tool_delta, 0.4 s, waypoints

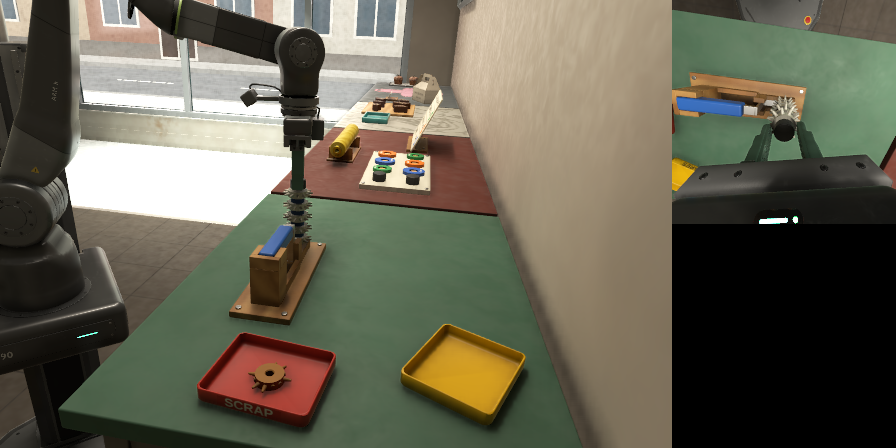R -59 268 850, 0 100 0, -4 0 100, 36. Base. Camera 1277, 2 38 92, 100 -4 0

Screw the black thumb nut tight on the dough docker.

R500501501500500500482
